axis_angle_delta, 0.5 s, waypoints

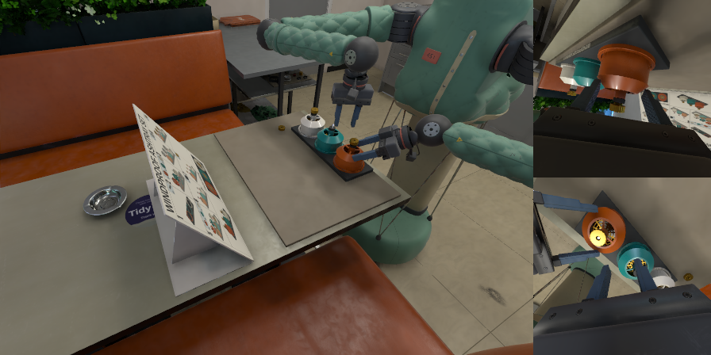R 602 -21 903, 0 -1 -100, 78 -63 0, 42. L 601 55 838, 45 -70 -56, 84 55 0, 73. Base. Camera 1242 450 1351, -43 -60 -68, -82 57 1

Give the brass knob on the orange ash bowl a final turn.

right position: 0.7 5.6 -0.3; rotation: 0.02 0.01 1.00 15.0
left position: 0.1 -0.1 -0.8; rotation: 0.74 0.67 0.07 1.1; gripper: 7.2
base: 0.0 0.0 0.0
